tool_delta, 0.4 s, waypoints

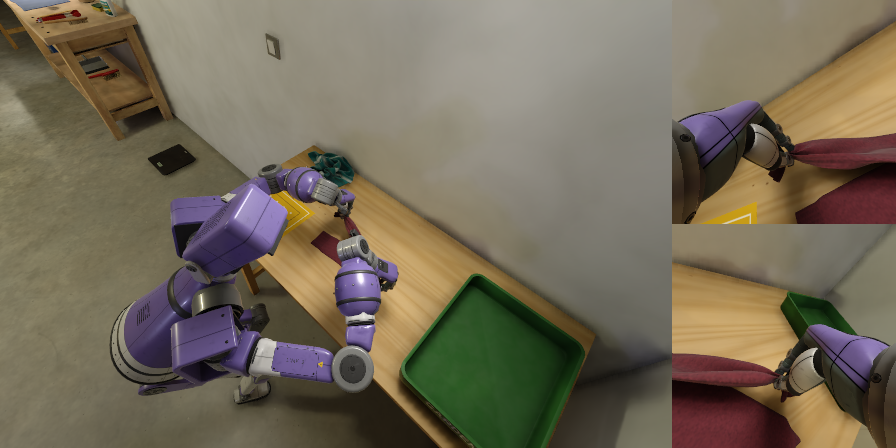R 175 880 453, 0 100 0, 100 0 -8, 0, tips 15 36 125, 21 51 126, 3 51 126, -12 47 122. L 62 880 734, 0 100 0, -62 0 -78, 2, tips 14 -35 126, 24 -52 126, 4 -53 126, -12 -47 122. Base. Camera 1778, 3 79 61, 100 -3 0

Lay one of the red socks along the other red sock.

R454460548500500500499t503529487i498483493m502492496r500500500 L492559549499500500498t504467486i495518492m501509495 B500500500
